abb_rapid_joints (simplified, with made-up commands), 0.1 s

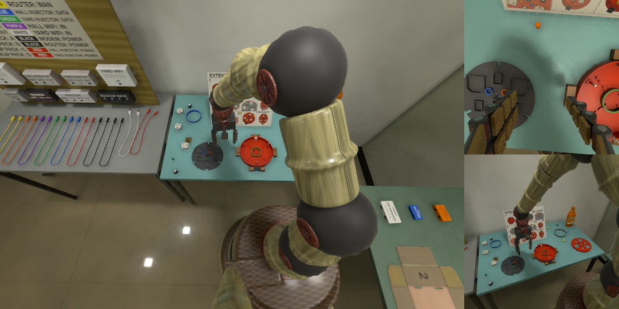R joints -21 11 28 103 0 37 19, 498 183 96, 0 -1 -100, 4 -100 1, 73. Torso joints 73. Base. Camera 39 188 856, 45 -4 -89, -8 -100 0
MoveAbsJ [-21.4,11.3,28.4,103.3,-0.5,37.1,19.3], v10, fine, tool0;
g_MoveTo 72.6;
Set_torso [72.7];
Set_base [0.0,0.0,0.0];

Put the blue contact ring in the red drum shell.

MoveAbsJ [-25.8,17.7,26.2,95.3,0.2,40.7,21.6], v400, fine, tool0;
g_MoveTo 98.1;
Set_base [-0.1,0.0,0.0];
